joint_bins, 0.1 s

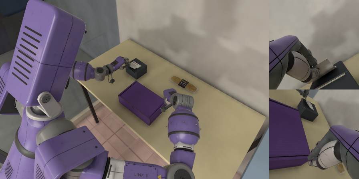R joints 88 50 -61 95 84 -56 -23, 572 -149 144, 11 5 -99, 53 84 10, 0, tips 14 43 124, 21 52 126, 4 53 125, -12 51 122. L joints 69 56 -68 102 -33 -45 102, 637 249 119, 73 1 -68, -68 -1 -73, 0, tips 16 -43 123, 20 -54 125, 5 -53 125, -12 -49 121. Torso joints 427. Base. Camera 102 -414 893, 42 47 -77, 73 -68 -2

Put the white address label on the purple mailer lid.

128 128 128 128 128 128 128 0 128 128 128 128 128 128 128 128 128 128 128 128 131 134 130 139 138 123 120 0 128 128 128 128 128 128 128 128 128 128 128 128 128 128 128 128
